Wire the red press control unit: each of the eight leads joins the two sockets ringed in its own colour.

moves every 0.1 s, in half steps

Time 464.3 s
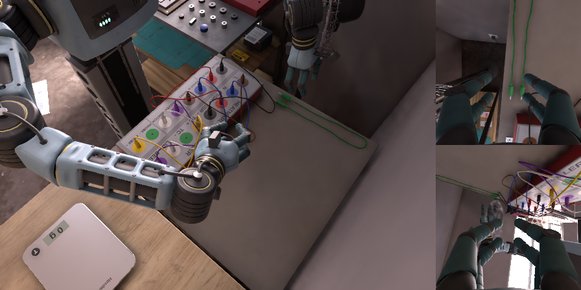C559 R502639334530550581404515526018t519483631i519517631m481517631r481483631e413598313 L555667393517598488442500418048t519531631i519467631m481467631r481532631e530603474

L495538493500504500500t500488500i500512500m500512500r500488500e500514487
L495540493t500489500i500512500m500512500r500488500e500514487
L497540495498504499500t500494500i500506500m500506500r500495500
L494538495i500505500m500505500r500495500
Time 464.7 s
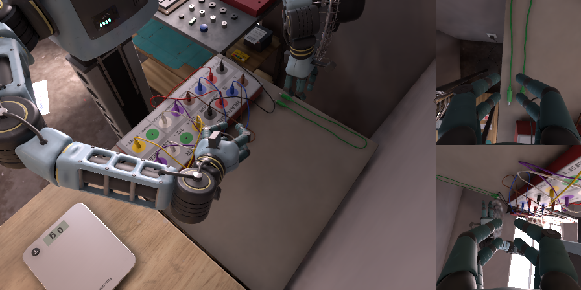C559 R502639334530550581405515526018t519483631i519517631m481517631r481483631e413598313 L555673392517598488441500419022t519518631i519480631m481480631r481520631e530605473

L495536496500504500500t500496499i500505499m500505499r500496499
L495530496t500492497i500512496m500512496r500488496
Lt500501500i500501500m500501500r500499500
Lt500503501
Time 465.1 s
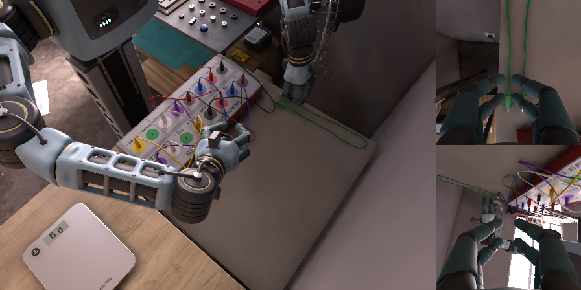C559 R502639334530550581405515526018t519483631i519517631m481517631r481483631e413598313 L554679391516598488439500420009t519513630i519488629m481488629r481513629e530607471

L497502500
hold
hold
hold
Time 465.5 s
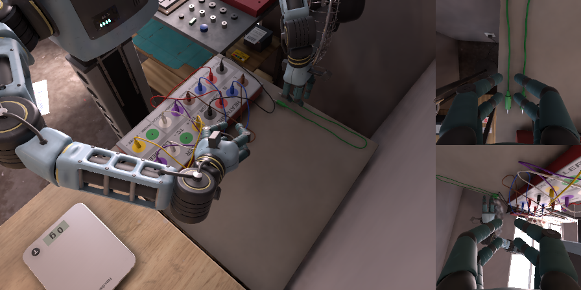C559 R502639334530550581404515526018t519483631i519517631m481517631r481483631e413598313 L554679391516598487439500421017t519517631i519483631m481484631r481517631e530607471

L495510503
L489520507
L480522515
L474514520
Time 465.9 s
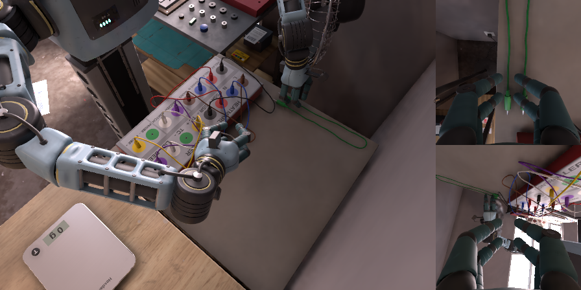C559 R502639334530550581404515526018t519483631i519517631m481517631r481483631e413598313 L553682392516598487439500421017t519517631i519483631m481483631r481517631e530608472

L478512518
L483512512
L492510507
hold
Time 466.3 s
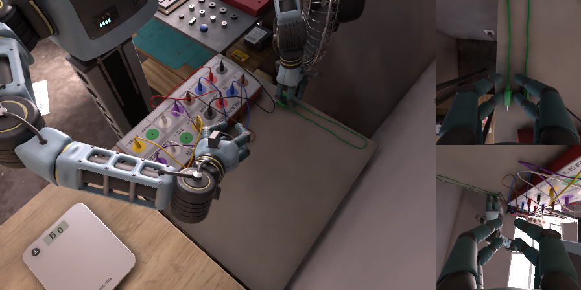C559 R501639335530550581405515526018t519483631i519517631m481517631r481483631e413598313 L550683394516598487439500421017t519517631i519483631m481484631r481517631e529608474

hold
Rt500494500i500506500m500507500r500494500 L499506502t500495500i500505500m500504501r500496501
Rt500482500i500518500m500518500r500482500
Rt500471500i500529500m500529500r500471500 L499508502t500495500i500505500m500504500r500496500
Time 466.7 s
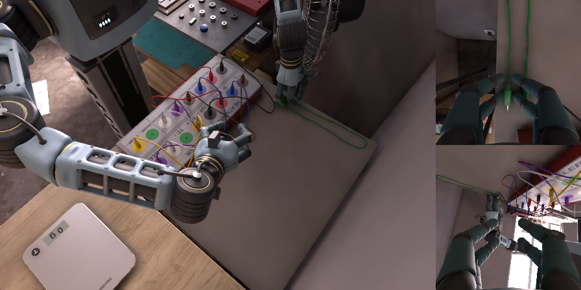C559 R501639334530550581405515526031t519476631i519523631m481523631r481477631e413598313 L550683394516598488439500421011t519513631i519486631m481484632r481516632e529608474

Rt500473500i500528500m500528500r500472500 Lt500495500i500505500m500506500r500494500
Rm500519500 Lt500495500i500505500m500506500r500494500
Lt500495500i500505500r500494500
Lt500495500i500505500m500507499r500494499
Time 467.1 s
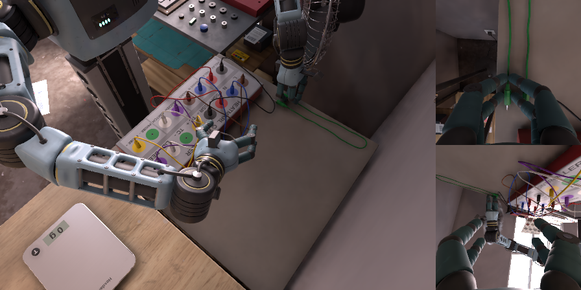C559 R501639335530550581405515526084t519450631i519550631m481550631r481450631e413598313 L551683394516598488439500421000t519507631i519492631m481485632r481512632e529608474

Ri500501500 L497510500498500499500t500499500i500501500m500504499r500497499
Lt500497498i500505497m500509497r500493497
Li500505497m500508497
Lt500494497i500510495m500513495r500489495
L497508500t500498499i500504499m500508498r500495498
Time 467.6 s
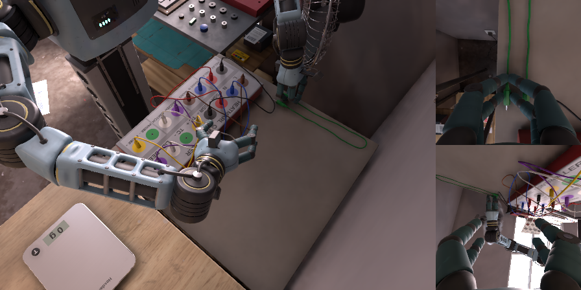C559 R501639335530550581404515526085t519449631i519551631m481550631r481450631e413598313 L551683394517598488439501421000t519506631i519494630m481486631r481510631e529608474

L497500500i500503499r500495498
L498490499
L504472495i500504498
L507452491497502500500
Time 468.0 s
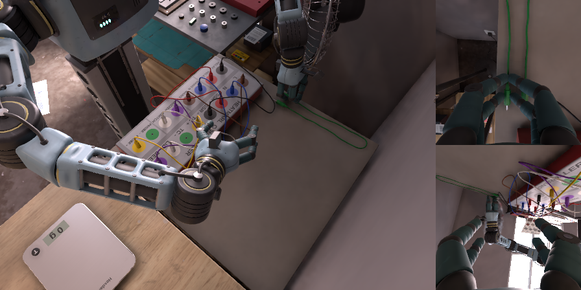C559 R502639334530550581404515526085t519449631i519551631m481550631r481450631e413598313 L551681394517598488439500421000t519506631i519493631m481486632r481510631e529608474

L499428479493518497500
L485414470485536490500t500498499i500503498
L465416464477554484500
L448428463472566480500
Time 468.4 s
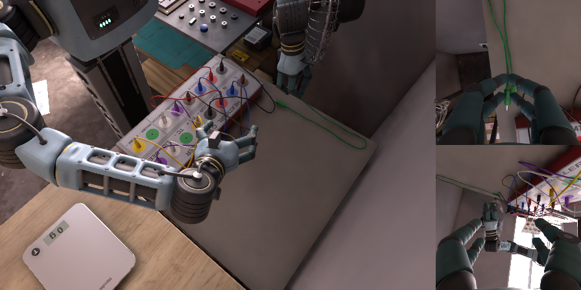C559 R501639334530550581404515526085t519449631i519551631m481550631r481450631e413598313 L548668388518595475424498435000t519506630i519493630m481486632r481510631e529604477

L435442466471574479500
R501500506 L431450468468578479500
R512506520 L428454471468578479500e490494541
R529516541 L428458471468578479500e490494541
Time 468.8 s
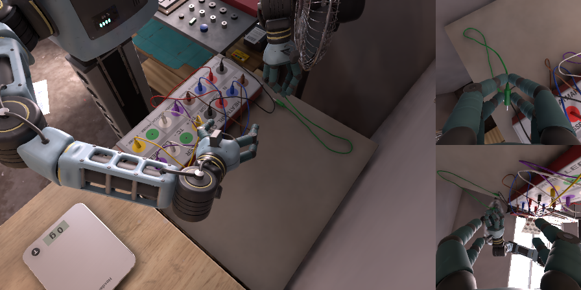C559 R503640336530550581404515526085t519449631i519551631m481550631r481450631e413598314 L537659382514587452403501474000t519506630i519493630m481486632r481510631e528603484

R550528568 L429460474468578479500e491494534
R566538591 L430462475468576479500
R572548606 L439466480471568482500
R568550611 L450470483476556486500
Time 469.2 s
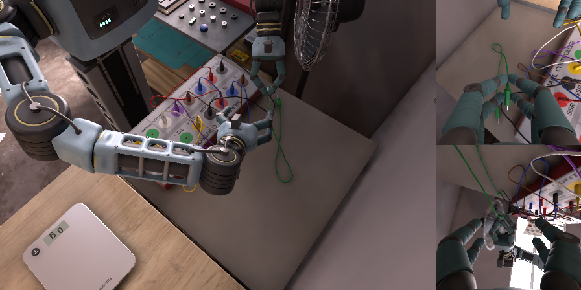C559 R513646350529550582404514525085t519449631i519550631m481550631r481450631e422601318 L526653378499576435402512515000t519506630i519493630m481486632r481510631e526602489

R554548599 L468480489483536492500
R536542580 L481490495493520497500
R518528551
R506514525 L496500499500502500500
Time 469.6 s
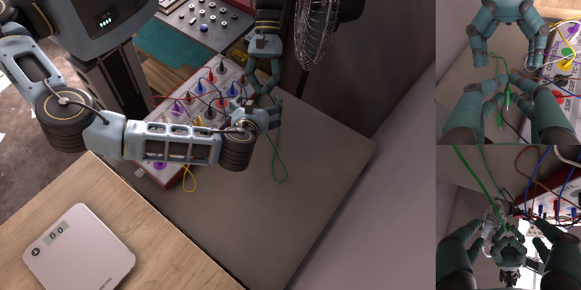C559 R520653363529550581404514526085t519449631i519550631m481550631r481450631e429606324 L523651377493573432405515526000t519506630i519493630m481486632r481510631e526603490

hold
hold
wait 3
R496498499 L497498500
R494498498
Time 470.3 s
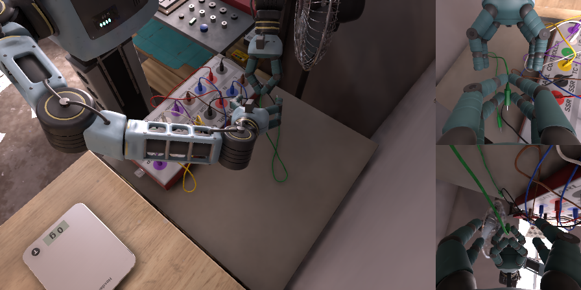C559 R520653363530550581404515526085t519449631i519550631m481550631r481450631e429606324 L523651377493573432405515526000t519506630i519493630m481486632r481510631e526603490

hold
hold
hold
hold
R505510522t500511500i500489500m500489500r500511500
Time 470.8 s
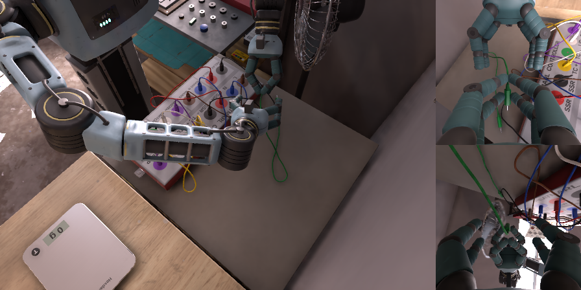C559 R520653363530550581404515526085t519449631i519550631m481550631r481450631e429606324 L523651376493573432405515526000t519506630i519493630m481486632r481510631e526603490

R513522541 Li500503499
R517526549t500503500i500495500m500495500r500506500
R514522540t500515498i500475497m500475497r500525497
R508512525t500506499i500492499m500492499r500508499
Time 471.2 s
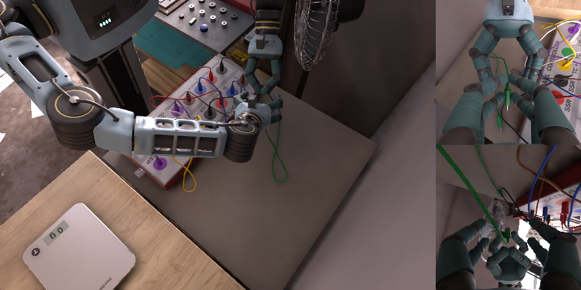C559 R522657370529550581404514526062t519460631i519538631m481538631r481462631e432608327 L523651377493573432405515526000t519506630i519493630m481486632r481510631e526603490

Rt500521496i500471493m500471493r500529493
Rt500495501i500509501m500509501r500491501
Rt500492501i500512501m500512501
Rr500483502
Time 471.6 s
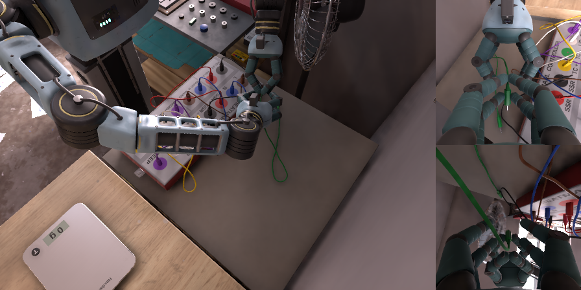C559 R523657371530550581404515526049t519465631i519531631m481531631r481469631e433609327 L523651376493573432405515526000t519506630i519493630m481486632r481510631e526603490

hold
Rt500505500i500496500m500494500r500506500
Rt500509500i500492500m500487501r500513501
Rm500480497r500520497
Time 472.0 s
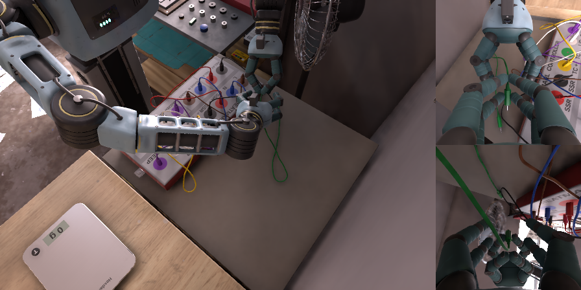C559 R523657371530550581404515526055t519464631i519536631m481535631r481465631e432609327 L523651377493573432405515526000t519506630i519493630m481486632r481510631e526603490

Rt500504500m500480496r500520496 Li500504499
Rm500480494r500520494
Rm500481493r500519493
Rm500482491r500518491
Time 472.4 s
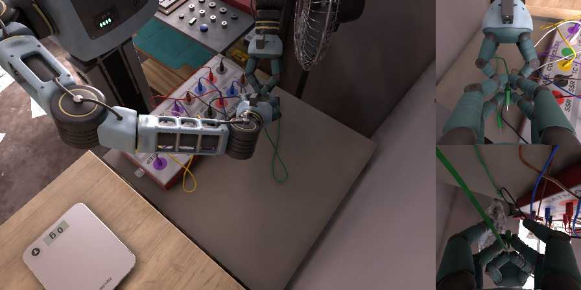C559 R523657371530550581404515526044t519470631i519530631m481509626r481491626e432609327 L523651377493573432405515526000t519506630i519493631m481486632r481510631e526603490

Rm500483490r500517490
Rm500483490r500517490
hold
hold
L498488512t500499499i500503498m500506497r500495498
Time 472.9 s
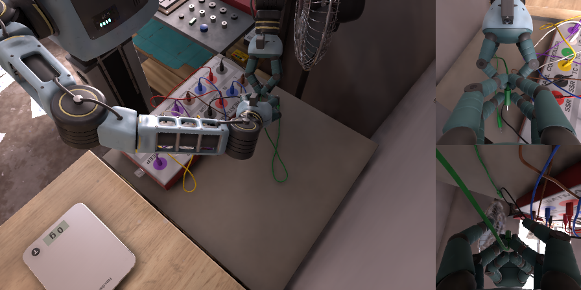C559 R523657371530550581404515526044t519470631i519530631m481508626r481492626e432609327 L523651377493573432405515526000t519506630i519493631m481486632r481511631e526603490

L500476523t500503500i500498499m500503498r500499499
L504462539504498501500t500508500i500492500m500499499r500504499
L514460547512494502500t500510501i500490501m500494501r500508501
L534492540530484504500m500494501
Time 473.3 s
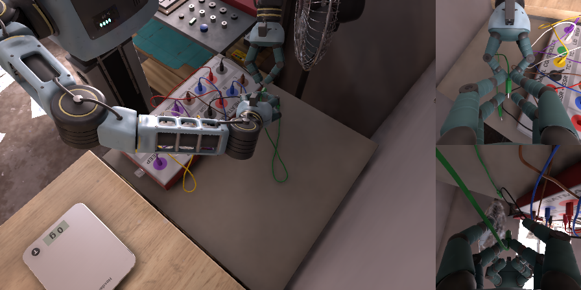C559 R523657371530550581404515526044t519470631i519530631m481508626r481492626e432609327 L525646383494575434404514524013t519515631i519486631m481486631r481514631e524601495

L558536526552474506500
L575574512567466510500r500502500
L580596505572462509500
L566604504562468506500e525508389
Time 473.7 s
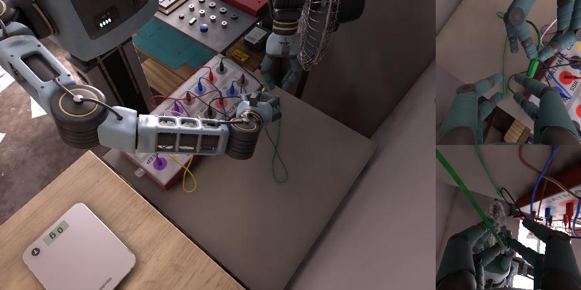C559 R523657371530550581405515526044t519470631i519530631m481508626r481492626e433609327 L537658386498593464400502509018t519517631i519483631m481483631r481517631e528600484

L546604503546476503500e515514407
L525590504526486500500
L510572503
L502544501
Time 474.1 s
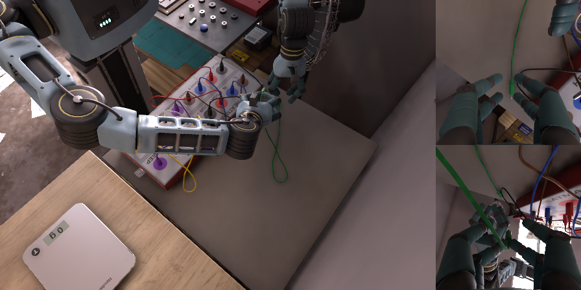C559 R523657371530550581404515526044t519470631i519530631m481508626r481492626e432608327 L542672387499598479400500502018t519517631i519483631m481483631r481517631e530603473

hold
hold
hold
hold
L507510501500498500500
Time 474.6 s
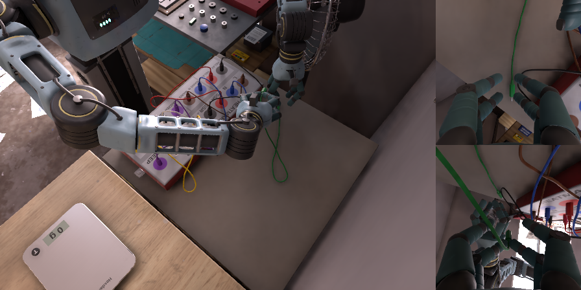C559 R523657371530550581404515526044t519470631i519530631m481508626r481492626e432609327 L542675387500598479400500501018t519517631i519483631m481483631r481517631e530604473

L514520501
L512526502
L503524502
L489518501
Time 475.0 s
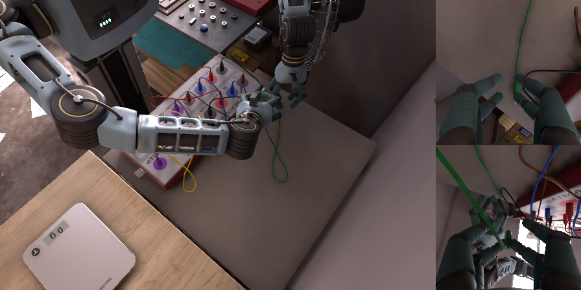C559 R523657371530550581404515526044t519470631i519530631m481508626r481492626e432609327 L544679387500598479400500500018t519517631i519483631m481483631r481517631e530606472

L480512499
L474512500
L476514501
L483520502
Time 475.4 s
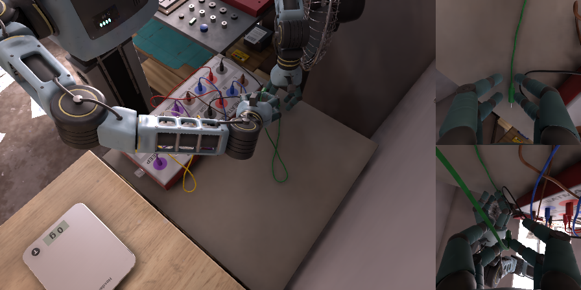C559 R523657371530550581404515526044t519470631i519530631m481508626r481492626e432608327 L541681387500598479400500500018t519517631i519483631m481483631r481517631e530606472

L489522501
L494516501
hold
L497506500
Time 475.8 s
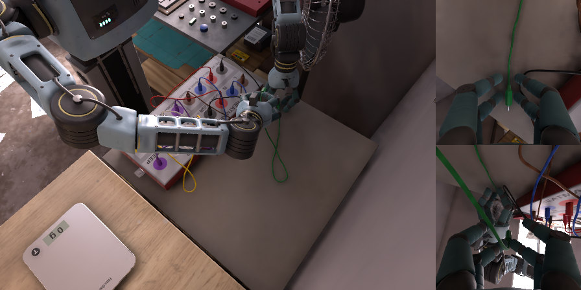C559 R523657371530550581405515526044t519470631i519530631m481508626r481492626e432608327 L540683387500598479400500500018t519517631i519483631m481483631r481517631e530607472

hold
hold
Lt500495500i500505500m500504500r500496500
L497508500
Lt500494500i500505500
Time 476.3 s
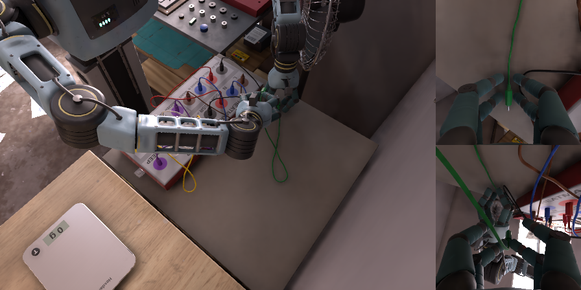C559 R523657371530550581405515526044t519470631i519530631m481508626r481492626e433609327 L540683387500598479400500500014t519515631i519485631m481483631r481516631e530607471

Lt500494500i500505500m500505500r500496500
Lt500494500i500505500r500495500
Lt500494500i500505500m500501500
L497508500t500494500i500505500r500495500
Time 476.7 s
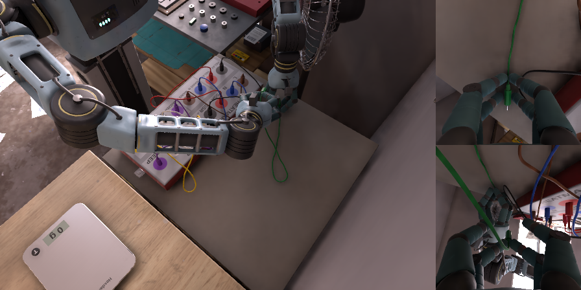C559 R523657371530550581405515526044t519470631i519530631m481508626r481492626e433609327 L540683387500598479400501500000t519507631i519491631m481483631r481513631e530607471

Lt500494500i500505500r500495500
Li500506499m500501500r500495500
R493498499498500499500 Lt500495499i500508499m500501500r500495500
R468490492486492499500 Lr500495500
